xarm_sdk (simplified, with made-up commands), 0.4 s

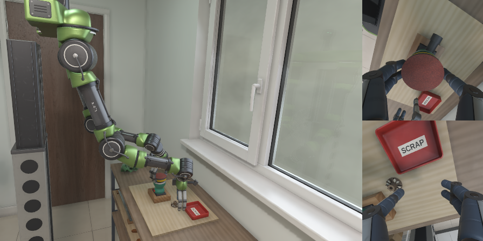R 535 -269 855, 0 0 -100, -29 -96 0, 75, tips 0 -46 145, 12 45 147, -12 46 147. L 501 -66 907, -2 0 -100, 94 35 -2, 67, tips 0 43 145, 12 -40 147, -12 -41 147. Base. Camera 19 -1214 1526, 45 87 -22, 89 -45 6
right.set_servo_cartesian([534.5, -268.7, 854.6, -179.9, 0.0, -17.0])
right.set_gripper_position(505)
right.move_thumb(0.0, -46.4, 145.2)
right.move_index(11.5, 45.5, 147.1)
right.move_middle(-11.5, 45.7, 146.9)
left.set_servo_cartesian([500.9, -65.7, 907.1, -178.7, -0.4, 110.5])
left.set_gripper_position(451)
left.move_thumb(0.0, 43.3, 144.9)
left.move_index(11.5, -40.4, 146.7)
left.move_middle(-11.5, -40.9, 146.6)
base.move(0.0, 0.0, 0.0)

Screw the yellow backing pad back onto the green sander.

right.set_servo_cartesian([534.5, -268.8, 854.5, -179.9, 0.0, -17.0])
right.set_gripper_position(510)
right.move_thumb(0.0, -47.1, 145.2)
right.move_index(11.5, 45.8, 147.1)
right.move_middle(-11.5, 46.1, 146.9)
left.set_servo_cartesian([501.7, -65.7, 908.4, -179.9, 0.3, 89.4])
left.set_gripper_position(352)
left.move_thumb(0.0, 24.5, 142.4)
left.move_index(11.5, -27.8, 144.9)
left.move_middle(-11.5, -27.2, 144.9)
base.move(-0.1, 0.1, 0.0)
